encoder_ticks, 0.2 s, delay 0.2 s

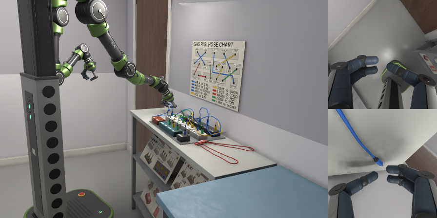R joints -8 32 46 -32 -51 -61, 765 -132 882, 53 35 -77, -19 94 29, 16, tips 0 -17 129, 12 16 130, -12 16 131. L joints 26 -14 141 27 -109 100, 358 341 1058, 11 33 -94, 48 -84 -24, 16, tips 0 17 130, 12 -16 131, -12 -16 130. Torso joints 743. Base. Camera -594 -1443 1334, 68 69 -24, 72 -70 3
1957,2411,2567,1686,1471,1356,16,0,-17,129,12,16,130,-12,16,131,2343,1885,3648,2358,802,3187,16,0,17,130,12,-16,131,-12,-16,130,743,0,0,2048

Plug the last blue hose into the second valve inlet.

1955,2430,2506,1663,1502,1393,15,0,-17,130,12,16,130,-12,15,130,2343,1886,3648,2358,802,3187,16,0,18,130,12,-16,131,-12,-15,131,743,0,0,2048
